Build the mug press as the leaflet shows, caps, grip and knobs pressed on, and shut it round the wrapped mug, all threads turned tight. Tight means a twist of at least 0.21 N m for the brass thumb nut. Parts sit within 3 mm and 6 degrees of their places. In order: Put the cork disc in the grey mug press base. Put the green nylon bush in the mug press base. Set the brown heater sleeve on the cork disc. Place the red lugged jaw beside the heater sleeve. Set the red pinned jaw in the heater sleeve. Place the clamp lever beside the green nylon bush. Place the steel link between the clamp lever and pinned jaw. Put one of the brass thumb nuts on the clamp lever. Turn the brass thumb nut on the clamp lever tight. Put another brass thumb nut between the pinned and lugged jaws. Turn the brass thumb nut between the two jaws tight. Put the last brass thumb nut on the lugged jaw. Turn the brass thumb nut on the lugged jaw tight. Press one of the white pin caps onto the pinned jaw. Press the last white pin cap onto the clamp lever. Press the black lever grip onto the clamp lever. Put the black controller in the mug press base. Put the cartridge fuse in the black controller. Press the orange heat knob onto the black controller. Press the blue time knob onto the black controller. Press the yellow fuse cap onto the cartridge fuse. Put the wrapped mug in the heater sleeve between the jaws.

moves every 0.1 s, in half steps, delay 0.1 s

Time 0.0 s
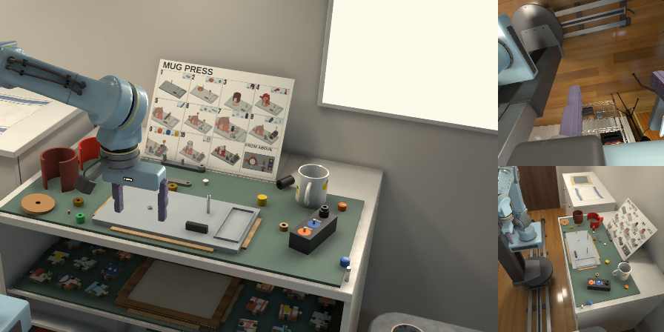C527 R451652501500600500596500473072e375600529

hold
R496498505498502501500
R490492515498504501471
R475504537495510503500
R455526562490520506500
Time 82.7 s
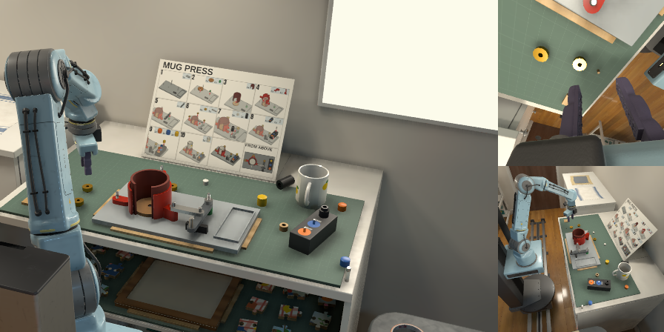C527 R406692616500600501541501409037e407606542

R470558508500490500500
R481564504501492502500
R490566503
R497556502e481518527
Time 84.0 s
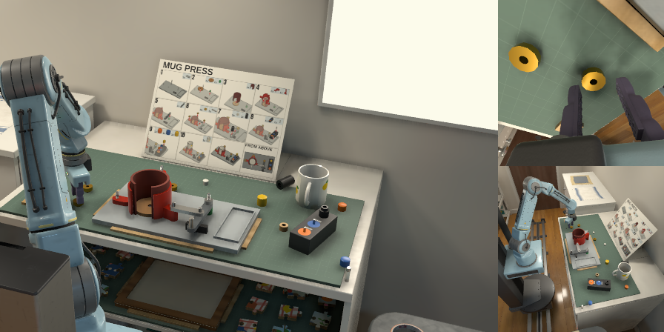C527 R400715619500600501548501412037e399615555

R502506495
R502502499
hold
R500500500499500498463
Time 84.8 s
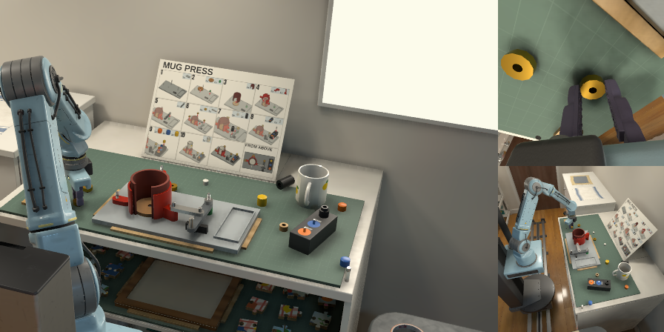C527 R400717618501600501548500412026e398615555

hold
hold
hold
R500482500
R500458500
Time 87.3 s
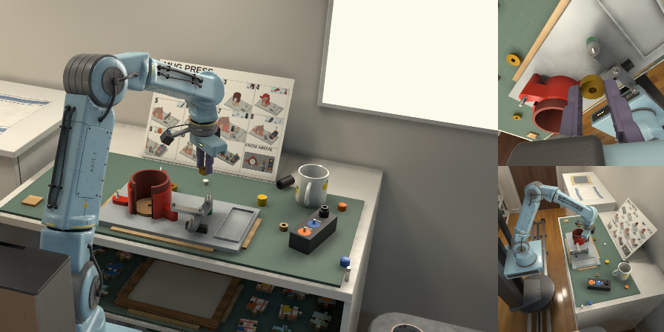C527 R483688609500600501562500421025e433610551

R508550498
R502538499
R500520500
R500506500
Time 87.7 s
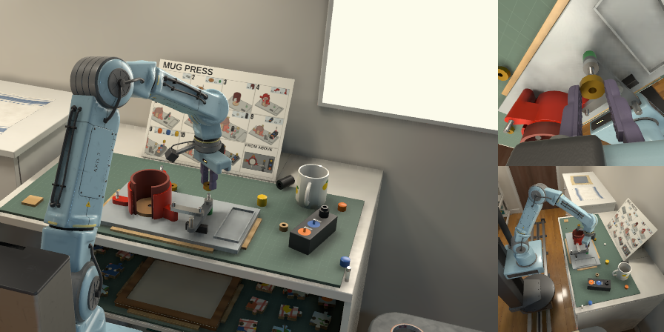C527 R484697609501600501562500421025e435612554

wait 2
R500500500
R500504500
R501508497
R499510498
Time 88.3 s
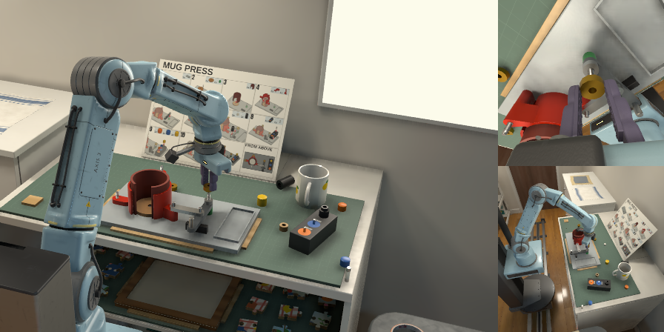C527 R484697608501600501562500421025e435612554

R500510500
R500512500
R500512500498500501500
R500510500
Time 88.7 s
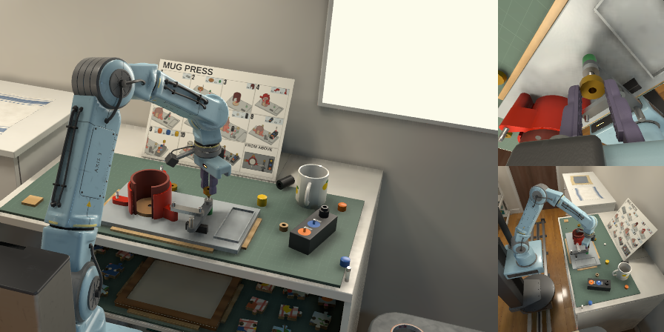C527 R484699608501600501562500421025e435613555

R500510500
R500510500
R500510500
hold
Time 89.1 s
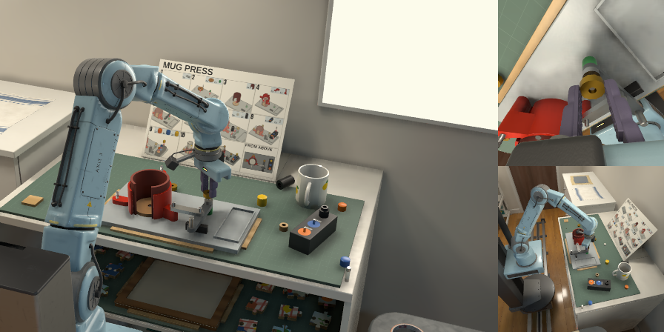C527 R484702608500600500562500421025e436614556

R500500500
hold
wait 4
R502500499502524499500
R505502502503552501500
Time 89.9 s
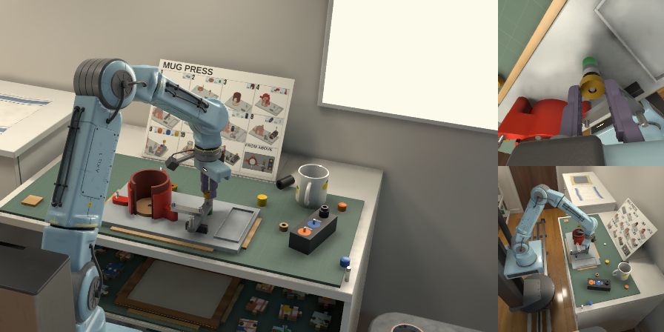C527 R484702608500600500560500420025e436614556

R507502501501576502500
R510502501501594502500
R511502499500602500500
R512500498498604501500
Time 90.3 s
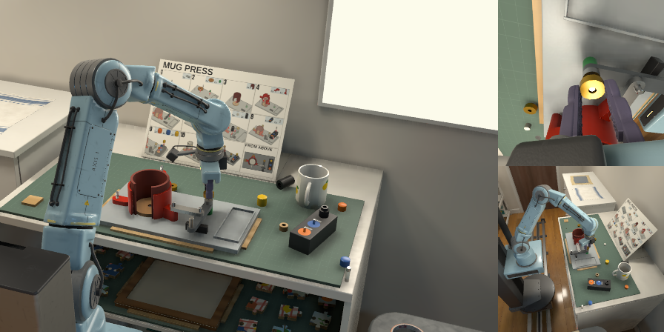C527 R486702609500600502505502400025e433615559

R511500496500606500500
R510500494500604500500
R509500492500586500500
R506500494500562500506
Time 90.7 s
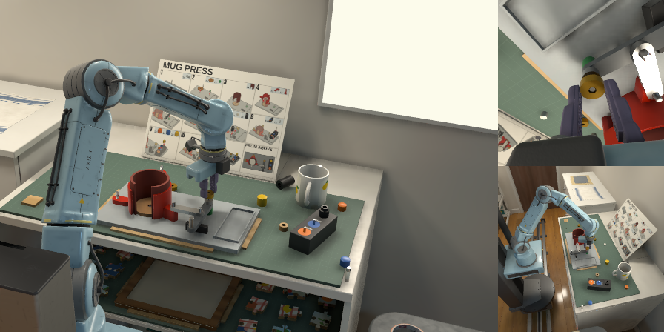C527 R488702608500600501429501430025e427619566

R504500495500534500500
R502500499500506500510
R502500503500474500500
R498500508500446500500
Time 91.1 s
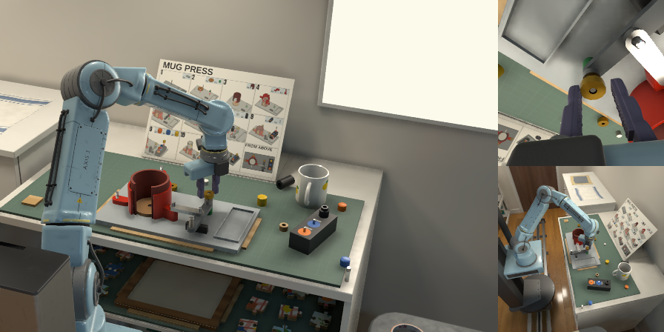C527 R489702608500600501421501438035e426620567

R493500508500418500500e517490486
R489500509500396500500
R487500505499388498500
R485500502500386500500
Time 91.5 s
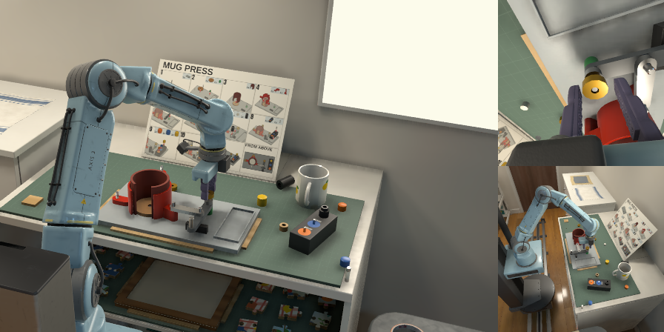C527 R487702610500600501475501403035e430618563

R483500498500386500500
R485500494500388500500
R486500492500388500500
R489502488502388499500
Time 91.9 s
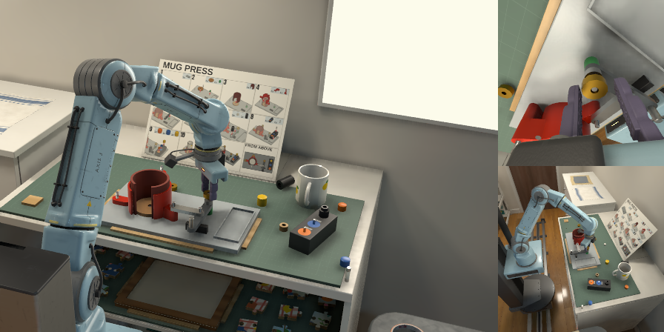C527 R484702609500600501557501418035e435614557

R489502485502386499500
R494500485500386500500
R497500486500390500500
R501500486502392499500e516492480
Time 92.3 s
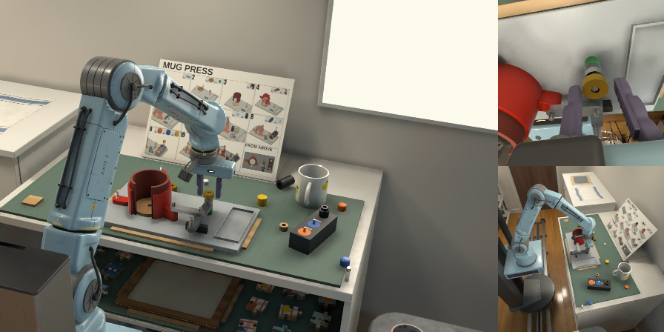C527 R482702606500600501600500500035e441611549

R503500485502392499500e514494480
R506500485500392500500e519496480
R511500487500394500500e521498481
R512500489503396501500e523498485
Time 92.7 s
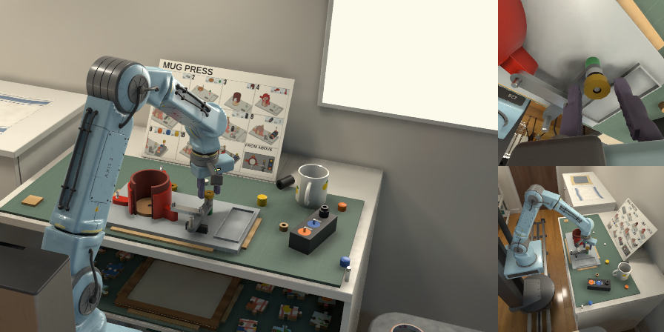C527 R483702603500600501569499572035e445610545

R510500494503406501500
R510500497500424500500
R508500502500450500500
R505500504500480500488
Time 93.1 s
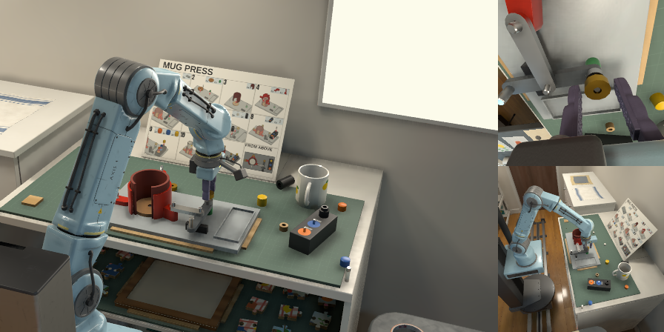C527 R486702602500600501519499598035e449610543

R499500503500512500500
R495500503500542500500
R492500502500572500500
R490500503498594501494
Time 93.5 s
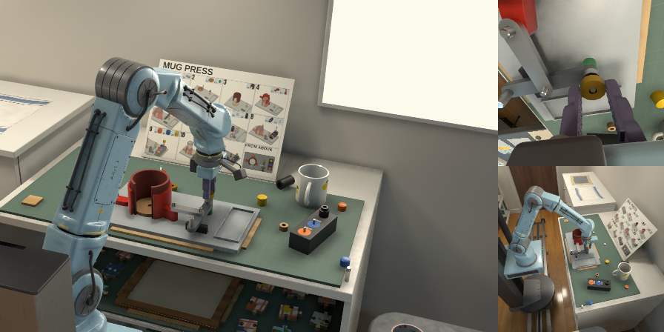C527 R485702603500600501545499589026e448610544

R490500506498606501497
R491500508498610501495
R493500508498608501500
R497500511498608501500
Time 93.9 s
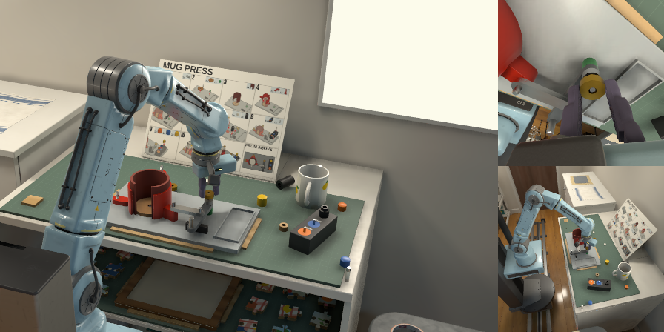C527 R483702605500600501592499539026e444610547

R500500512498610501500
R501500511498612501500
R506498510498614501500
R508498509498614501500
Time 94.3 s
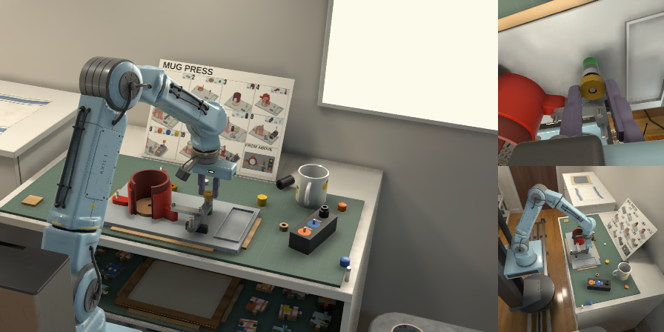C527 R483702607500600501591501458025e439612551

R511498508500614500500
R513498507500614500500e473514529
R515498503500614500500
R516498500500614500500
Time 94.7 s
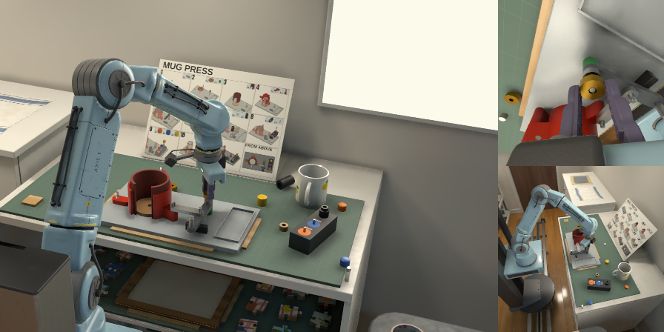C527 R485702609500600502528502404025e434614557

R516498496498614501500
R515496494498612501500
R514496492499608498500
R511496491499586498500
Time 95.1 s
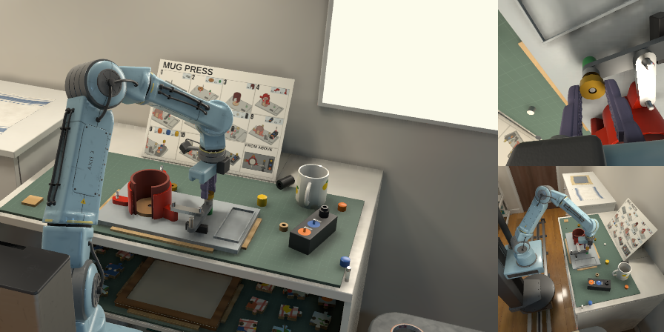C527 R488703609500600501439501421025e428619565

R507496492500560500500
R506496494500530500500
hold
R503496496
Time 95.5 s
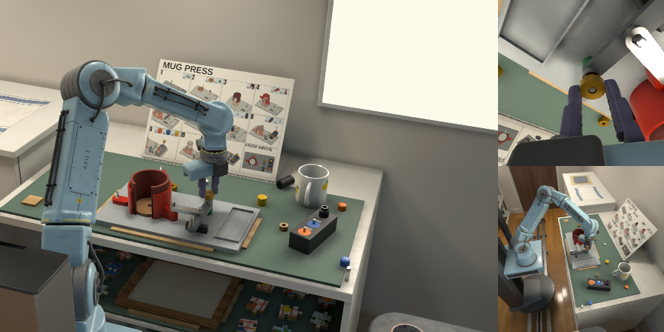C527 R488703608500600502419501442025e426620567

hold
R502496499500488500510
R504496503500464500500
R501498506499436498500
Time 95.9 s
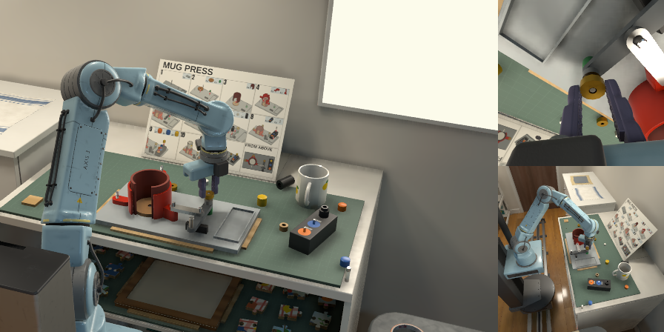C527 R489702608500600502422501437029e426620567

R493502508497410499500
R486500508498392501500
R484500504500386500500e520484475
R482500501502386499500
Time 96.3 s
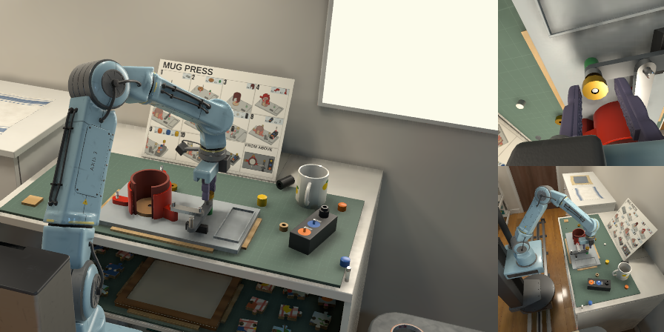C527 R487702610500600501482501402036e431617562

R482502496500386500500
R487500493500386500500
R488500491500386500500
R489500488500386500500
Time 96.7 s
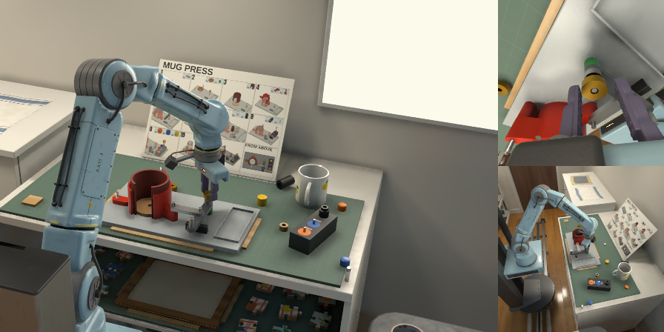C527 R484702609500600501562501422036e436614556

R492500486502386499500
R494500485502386499500
R497500483500392500500
R501500486500390500500e516494480
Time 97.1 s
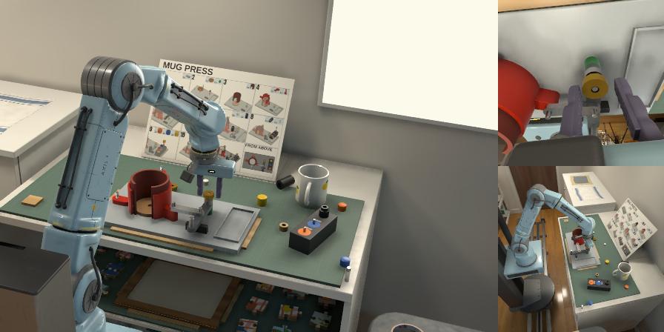C527 R482702606500600501600500496036e441611550

R504500486502392499500e515494482
R506500485503392501500e519494480
R509500488501394502500
R511502491500398500500
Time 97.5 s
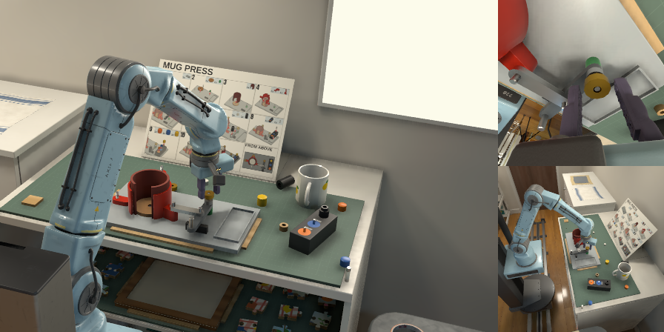C527 R483702603500600501571500570036e444610546

R511500496502414499500
R511500499502432499500
R505500502500460500500
R502500503500488500487
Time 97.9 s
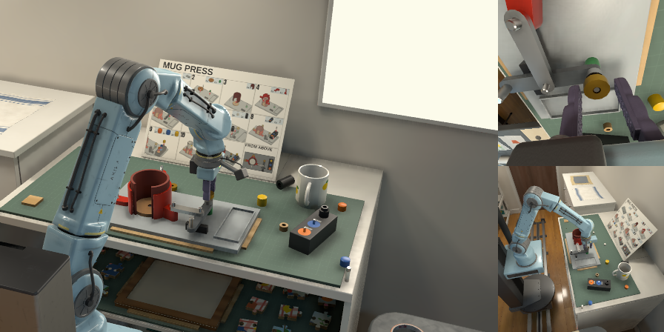C527 R485702602500600501520499598036e449610543

R497500504500522500500
R495500503500552500500
R492500502498578501500
R490500503498598501500
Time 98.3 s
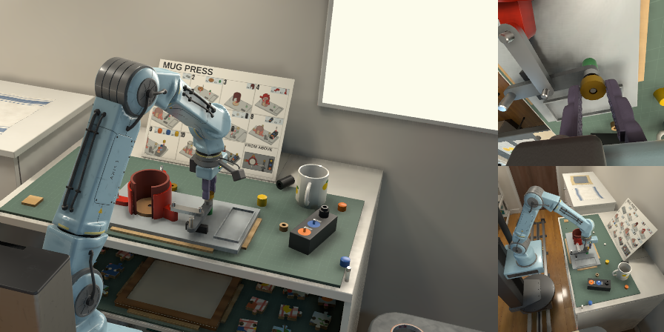C527 R485702603500600501550499587026e447610545

R490500506498608501495
R492500509498610501500
R494500510498610501500
R497500511498610501500
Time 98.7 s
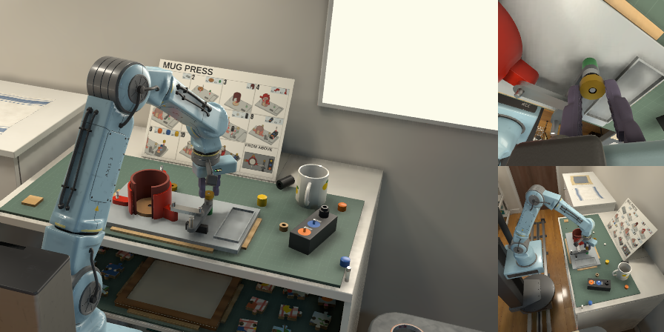C527 R483702605500600501597500523026e443611548

R500500512500610500500
R504500511500610500500
R505498509498592501500
R506498506498566501500
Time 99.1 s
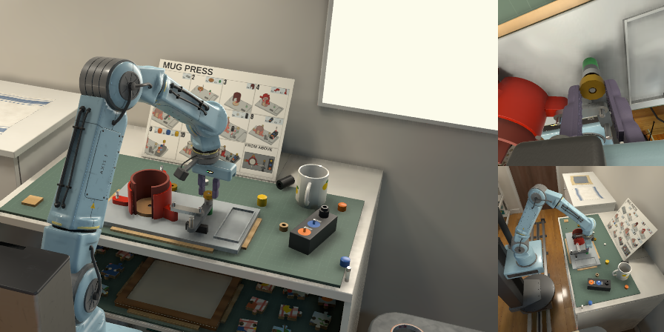C527 R483702607500600501585501448026e439612553

R504498503500544500500
R505498502500538500500
R505498502500536500500
R505498502500538500500e486506512
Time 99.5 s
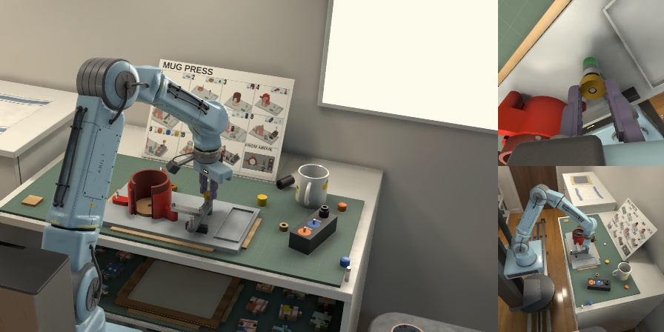C527 R484702608500600501565501424025e437613555

R508498502500558500500
R511498503499588498500
R514498501499608498500
R515498498500612500500
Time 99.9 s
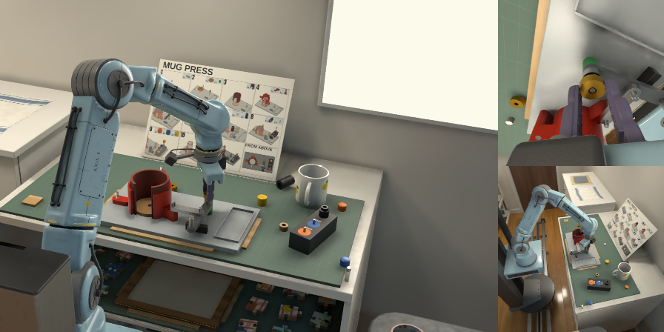C527 R485703609500600502511501401025e433615559

R516498496500614500500
R515496494500614500500
R514496492500600500500
R511496491500580500500
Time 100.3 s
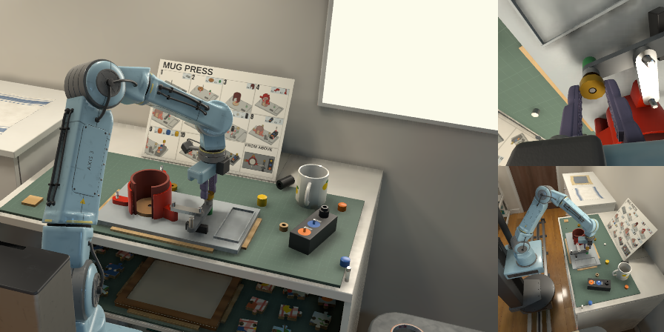C527 R488703608500600502435501424025e427619565

R507496492500550500500
R504496495500522500500
hold
R503496496
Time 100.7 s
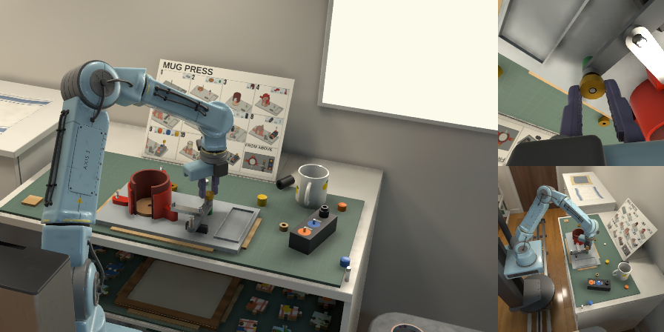C527 R488703608500600502419501442026e426620567

R503496496497498499510
R502496499497482499500
R502496503499456498500
R498500508500428500500
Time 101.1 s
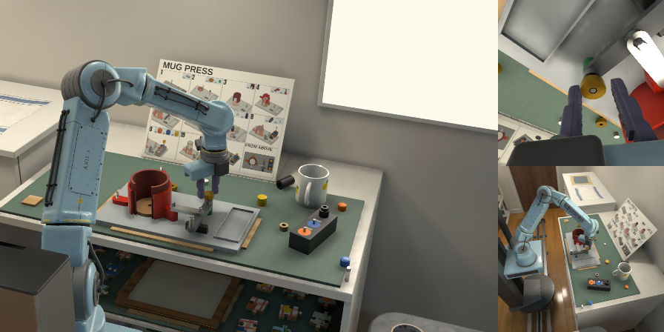C527 R489702608501600501428501430036e427619566

R492502509500404500500
R487500505500390500500e521484477
R483500503500386500500
R482502501500384500500
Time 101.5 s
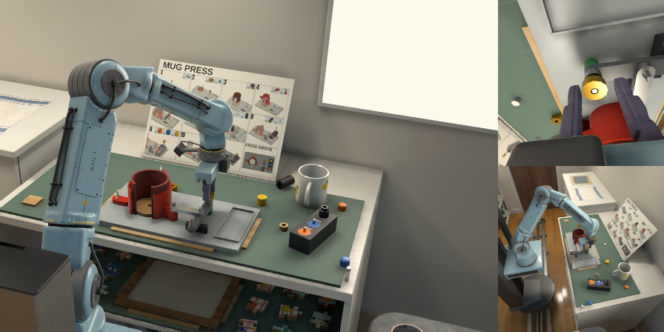C527 R486702610500600502499502400036e432616561

R485500497500386500500
R484500493500386500500
R487500489502386499500
R490500487502388499500
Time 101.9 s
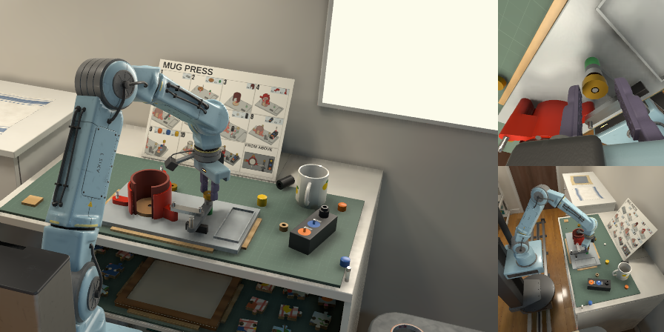C527 R483702609500600501567501426036e436614556

R492500486500386500500
R496502484500386500500
R500500484502390499500
R503500485502392499500
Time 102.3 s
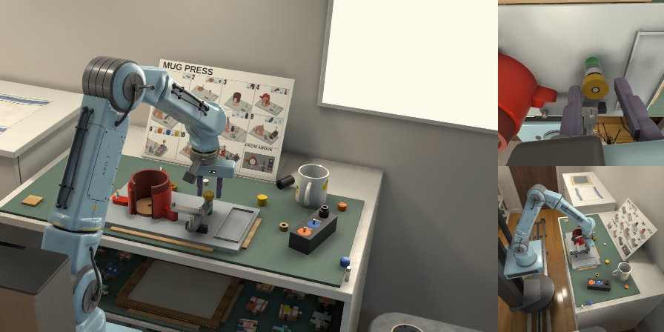C527 R482702606499600501600500502036e441611550

R506500485502392499500e515496482
R507500487502392499500
R508500489502394499500
R511500491500402500500
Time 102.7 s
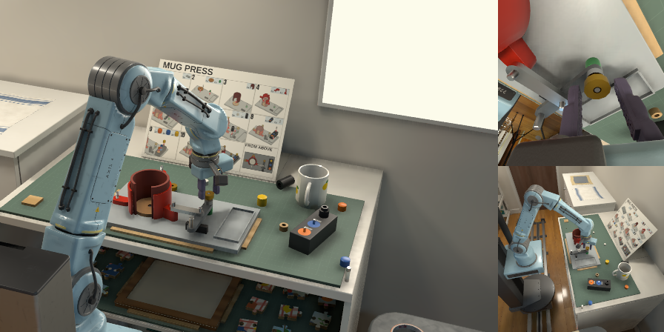C527 R484702602500600501559499581036e446610544

R511500496500418500500
R510500501501438502500
R506500503501468502500
R502500503500498500487
